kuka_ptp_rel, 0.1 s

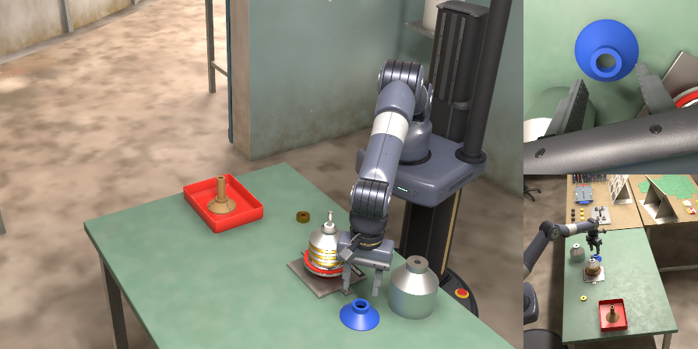R joints -27 66 40 0 74 0, 628 292 82, 0 0 -100, 45 -89 0, 52. Torso joints 471. Camera 1508 890 990, -60 -61 -52, -72 70 0

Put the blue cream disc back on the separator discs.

PTP_REL {A1 -0.08, A2 0.10, A3 0.02, A4 0.02, A5 -0.16, A6 -0.22}
